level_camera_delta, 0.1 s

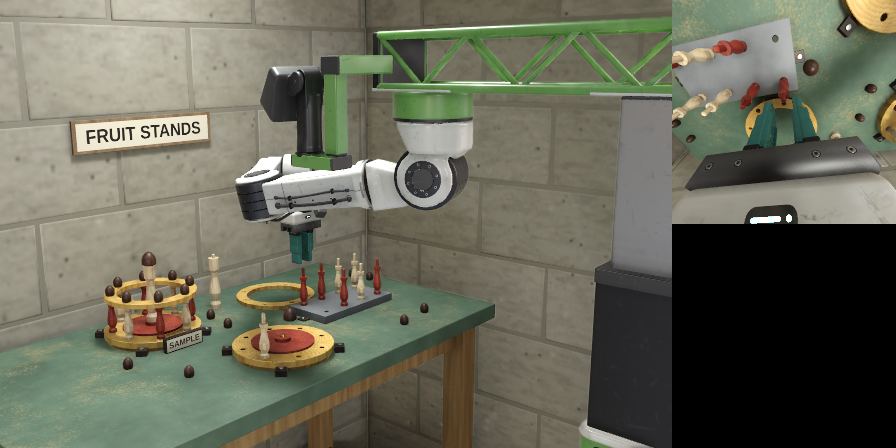R -93 481 1836, 0 100 0, -69 0 -73, 25. Base. Camera 625, 0 21 98, 100 1 0

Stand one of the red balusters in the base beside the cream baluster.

R500507499
